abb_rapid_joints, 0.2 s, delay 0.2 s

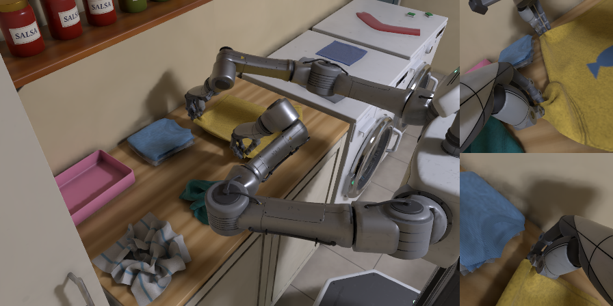R joints 85 24 -54 40 -127 67 -145, 866 -51 53, 3 0 -100, 100 -4 3, 0, tips 20 58 129, 26 63 136, 6 50 130, -11 55 132. L joints 78 39 -70 123 48 -100 100, 608 25 55, 2 0 -100, -99 -11 -2, 0, tips 18 -48 131, 26 -64 135, 5 -63 135, -11 -58 131. Torso joints 594. Base. Camera 128 864 915, 41 -63 -67, -84 -54 0
T_ROB_R: MoveAbsJ [85.3,24.0,-54.2,40.2,-127.3,66.8,-144.6], vmax, fine, tool0;
T_ROB_R: g_MoveTo 0.0;
T_ROB_R: Set_thumb [20.2,57.5,128.8];
T_ROB_R: Set_index [25.6,62.7,136.3];
T_ROB_R: Set_middle [5.9,50.2,130.4];
T_ROB_R: Set_ring [-11.4,54.6,131.5];
T_ROB_L: MoveAbsJ [77.9,39.4,-69.9,122.7,48.2,-100.1,100.0], vmax, fine, tool0;
T_ROB_L: g_MoveTo 0.0;
T_ROB_L: Set_thumb [18.5,-48.5,131.4];
T_ROB_L: Set_index [26.0,-64.0,135.2];
T_ROB_L: Set_middle [5.4,-63.1,135.1];
T_ROB_L: Set_ring [-11.3,-58.4,131.5];
Set_torso [593.9];
Set_base [0.0,0.0,0.0];

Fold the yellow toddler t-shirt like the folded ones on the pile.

T_ROB_R: MoveAbsJ [85.0,28.2,-52.0,47.8,-129.3,71.8,-141.3], vmax, fine, tool0;
T_ROB_R: Set_thumb [22.2,79.0,115.8];
T_ROB_R: Set_index [20.6,37.7,124.4];
T_ROB_R: Set_middle [5.8,50.0,129.8];
T_ROB_R: Set_ring [-11.4,53.6,131.5];
T_ROB_L: MoveAbsJ [81.8,40.0,-68.4,122.4,51.0,-99.9,97.4], vmax, fine, tool0;
T_ROB_L: Set_thumb [21.4,-76.3,116.1];
T_ROB_L: Set_index [21.4,-41.7,125.2];
T_ROB_L: Set_middle [5.4,-52.2,130.6];
T_ROB_L: Set_ring [-11.3,-58.3,131.5];
Set_torso [592.6];
